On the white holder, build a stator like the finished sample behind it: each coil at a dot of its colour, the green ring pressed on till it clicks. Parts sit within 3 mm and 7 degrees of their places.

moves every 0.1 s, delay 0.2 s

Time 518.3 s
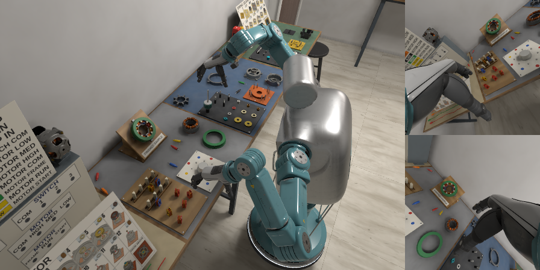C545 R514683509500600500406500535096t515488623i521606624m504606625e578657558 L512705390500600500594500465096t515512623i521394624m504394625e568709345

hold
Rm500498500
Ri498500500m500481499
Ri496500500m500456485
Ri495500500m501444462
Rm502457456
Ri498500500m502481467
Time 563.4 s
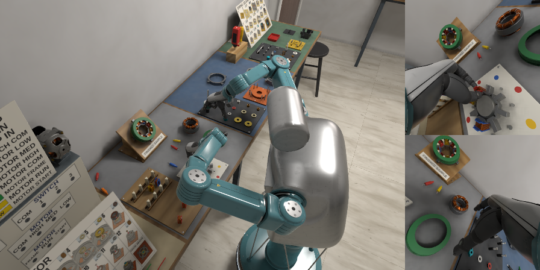C545 R518736521500600500414500550072t516488623i515606624m506543574e594697558 L496755462502600498590497456006t515469624i516440626m507455563e497690382

Lt500503500m500501507
Lm500501504
L500499499m499501507
L499492499m499500505
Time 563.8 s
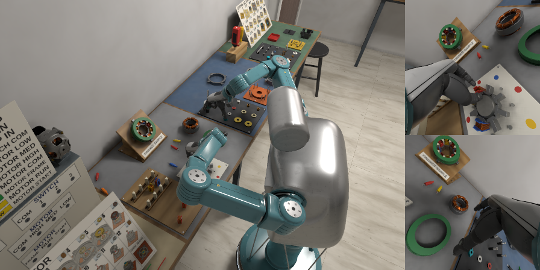C545 R518736521500600500414500550072t516488623i515606624m506543574e594697558 L496755462502600498590497456014t515473624i515433626m507456567e497690382

L496483497m500500505
L485480491
L472483484
L458490475501500500500
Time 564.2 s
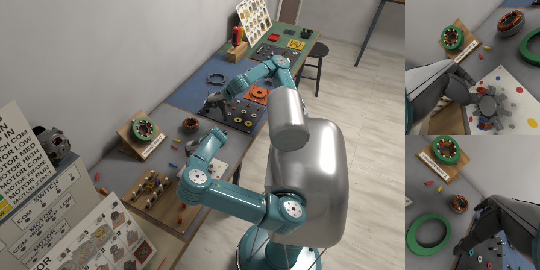C545 R518736521500600500414500550072t516488623i515606624m506543574e594697558 L495752461502600498590497456014t515473624i515432626m506457573e497688381

L448496469501500501500e497503461
L444500467e499504464
L446500468501500501500
L454500472501500501500
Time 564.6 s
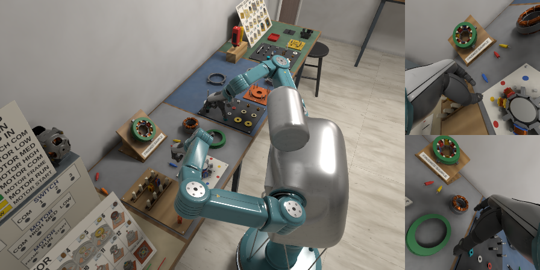C545 R518736521500600500414500550072t516488623i515606624m506543574e594697558 L479747451502600499590498456014t515473624i515432626m507457574e496688368

L463501477
L475500485500500501500
L485500492
L493499496
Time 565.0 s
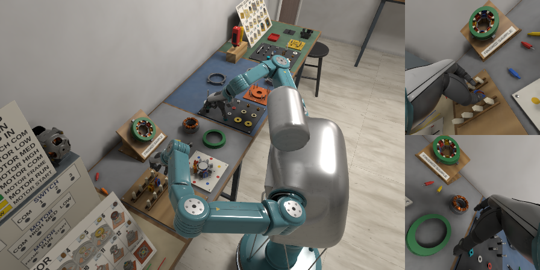C545 R518736521500600500414500550072t516488623i515606624m506543574e594697558 L459747439501600500590499455014t515473624i515432626m507457574e495691357

L498500499500500501500
hold
hold
hold
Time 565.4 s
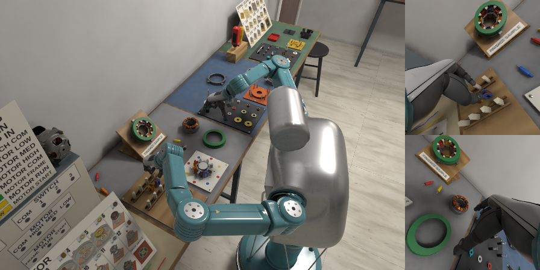C545 R518736521500600500414500550072t516488623i515606624m506543574e594697558 L454747437500600500589500455014t515473624i515432626m507457574e496692355

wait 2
L500505501
L500510501
L500516501
L501519501t500497500i500505500
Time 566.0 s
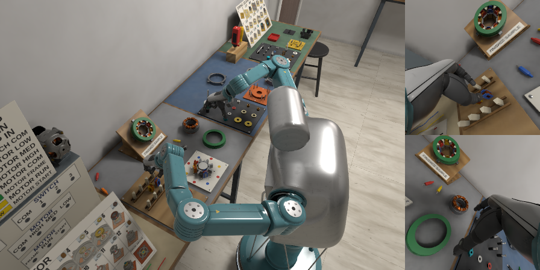C545 R518736521500600500414500550072t516488623i515606624m506543574e594697558 L455748437500600500589500455014t515473624i515432626m507457574e495693355

L501515500t500495500i501507500e499505500
L500510500t500495500i501507500e500501499
Lt500495500i501508499
Lt500496500
